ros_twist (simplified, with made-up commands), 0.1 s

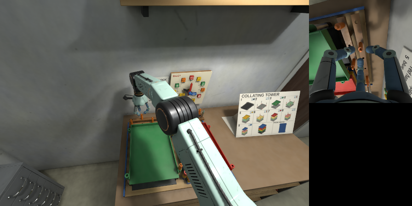R 625 214 153, 1 0 -100, 76 -65 0, 32, tips 0 -24 146, 21 12 146, -21 12 147. Base. Head -8 40. Camera 58 199 710, 75 -10 -65, -13 -99 0

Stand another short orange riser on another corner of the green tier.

twist: {linear: {x: 0.001, y: 0.001, z: -0.100}, angular: {x: 0.00, y: 0.00, z: 0.00}}
gripper: {position: 0.027}
thumb: {thumb_x: 0.000, thumb_y: 0.044, thumb_z: 0.004}
index: {index_x: -0.031, index_y: -0.019, index_z: 0.001}
middle: {middle_x: 0.039, middle_y: -0.030, middle_z: 0.000}
cmd_vel: {linear: {x: 0.000, y: 0.000}, angular: {z: 0.00}}
head: {pan: 0.00, tilt: 0.00}
